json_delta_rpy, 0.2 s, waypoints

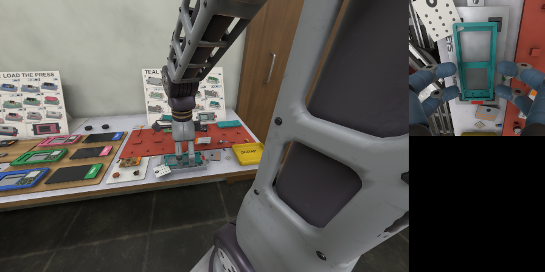R 631 -53 39, 0 3 -100, 86 -51 -1, 51, tips 18 -33 133, 18 34 133, -18 33 133, -18 -33 133. Base. Head -41 34. Camera 313 132 368, 63 -54 -56, -66 -76 0

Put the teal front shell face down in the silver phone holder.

{"arm": {"position": {"x": 0.0, "y": 0.0, "z": -3.0}, "thumb": {"thumb_x": 0.0, "thumb_y": -0.1, "thumb_z": 0.0}, "index": {"index_x": 0.0, "index_y": 0.1, "index_z": -0.1}, "middle": {"middle_x": 0.0, "middle_y": 0.1, "middle_z": -0.1}, "ring": {"ring_x": 0.0, "ring_y": -0.1, "ring_z": -0.1}}, "base": {"forward": -0.1, "left": -0.1, "turn_left": 0.0}}
